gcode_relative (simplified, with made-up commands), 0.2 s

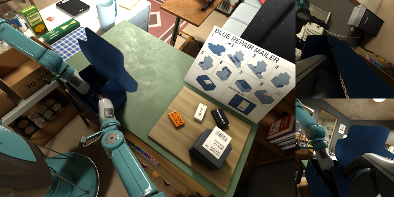R 395 -100 108, 5 60 -80, 78 48 41, 70, tips 15 5 124, 21 90 125, 4 90 125. L 460 29 17, 38 -6 -92, 6 100 -4, 60, tips 11 -12 124, 19 -88 125, 4 -88 125. Base. Camera 244 -395 720, 45 23 -86, 59 -80 9

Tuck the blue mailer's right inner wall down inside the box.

T1 G91 G1 X2.0 Y1.1 Z-3.9 A-7.7 B-0.8 C4.8 S71.2
T2 G91 G1 X0.0 Y0.0 Z0.0 A0.0 B0.0 C0.0 S65.7
